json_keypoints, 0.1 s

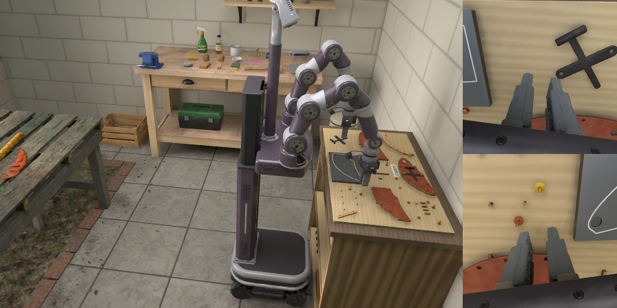R 390 -159 67, 1 1 -100, -15 99 1, 20. L 337 241 88, 0 0 -100, 17 98 0, 20. Base. Camera -7 -1654 1097, -12 84 -53, 99 15 1
{"right": {"points": [388.9, -160.5, 186.9, 392.6, -178.8, 66.6, 386.5, -138.8, 67.2]}, "left": {"points": [337.6, 241.4, 208.2, 340.8, 260.8, 88.2, 334.0, 221.8, 88.3]}, "base": [0.0, 0.0, 0.000]}

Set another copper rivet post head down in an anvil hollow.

{"right": {"points": [390.8, -186.6, 185.1, 394.9, -205.8, 65.0, 388.0, -166.0, 65.2]}, "left": {"points": [337.6, 241.3, 208.2, 340.8, 260.9, 88.2, 334.0, 221.9, 88.2]}, "base": [0.0, -0.1, 0.000]}
